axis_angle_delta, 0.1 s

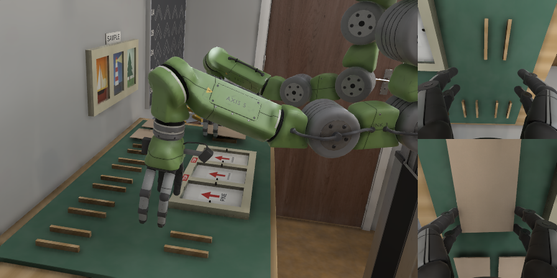R 504 -361 49, -3 0 -100, 0 100 0, 97, tips 18 -57 147, 18 55 147, -18 55 147, -18 -57 146. L 523 279 96, 7 0 -100, 0 100 0, 108, tips 18 62 147, 18 -61 147, -18 -62 147, -18 62 147. Base. Camera 352 924 489, 12 -93 -35, -99 -15 7

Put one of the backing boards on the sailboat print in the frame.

right position: 0.0 0.0 1.0; rotation: 0.40 0.91 -0.12 0.1; gripper: 8.2; thumb: 0.0 0.3 0.0; index: 0.0 -0.7 0.1; middle: 0.0 -0.7 0.0; ring: 0.0 0.8 0.1
left position: 0.0 0.0 0.0; gripper: 10.7; thumb: 0.0 0.0 0.0; index: 0.0 0.0 0.0; middle: 0.0 0.0 0.0; ring: 0.0 0.0 0.0
base: 0.0 0.0 0.0
